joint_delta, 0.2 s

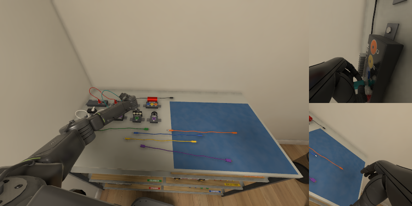R joints 116 113 -92 133 85 -78 20, 343 -420 309, 0 0 -100, 100 1 0, 81, tips 13 -10 103, 18 89 104, 3 90 105, -11 90 102, -24 88 86. L joints 47 30 -60 62 -7 -68 41, 648 370 31, 1 69 -72, -98 -14 -14, 2, tips 12 -29 90, 15 -50 93, 5 -38 53, -8 -36 47, -18 -35 43. Torso joints 801. Base. Head 13 46. Camera 131 16 622, 68 15 -72, 22 -98 0

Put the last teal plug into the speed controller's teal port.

R500499500500500500501500t500500500i500500500r500500500 L500490490483484497502498t506477484i507524481m500500501r500500501l500500500 B500500500
